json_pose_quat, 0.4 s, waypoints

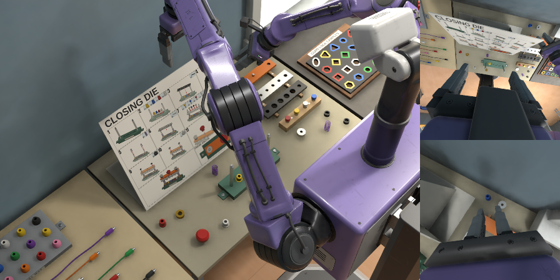R 663 -228 99, 48 38 -79, 63 -78 1, 25. L 569 60 436, 0 0 -100, 0 -100 0, 94. Base. Camera -234 704 1496, 43 -39 -81, -69 -72 -2
{"right": {"position": [0.663, -0.228, 0.099], "rotation": [0.103, -0.890, -0.319, -0.308], "gripper": 0.025}, "left": {"position": [0.569, 0.060, 0.436], "rotation": [0.001, -1.000, 0.000, 0.000], "gripper": 0.094}, "base": [0.000, 0.000, 0.000]}

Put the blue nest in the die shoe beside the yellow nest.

{"right": {"position": [0.710, -0.183, 0.046], "rotation": [0.097, -0.895, -0.299, -0.316]}, "left": {"position": [0.569, 0.060, 0.437], "rotation": [0.000, -1.000, 0.000, 0.000]}}
